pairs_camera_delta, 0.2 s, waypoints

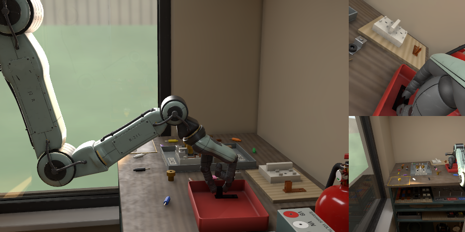R 126 201 1198, 2 97 23, 100 -3 4, 3, tips 20 41 148, 21 73 150, 8 54 76, -13 51 68. Base. Camera 500, 0 -97 -22

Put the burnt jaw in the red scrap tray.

position x=+0 y=+0 z=+0 grip=+1 thumb thumb_x=+0 thumb_y=+0 thumb_z=+0 index index_x=+0 index_y=+1 index_z=+0 middle middle_x=+0 middle_y=+0 middle_z=+0 ring ring_x=+0 ring_y=+0 ring_z=+0 | base forward=+0 left=+0 turn_left=+0.0
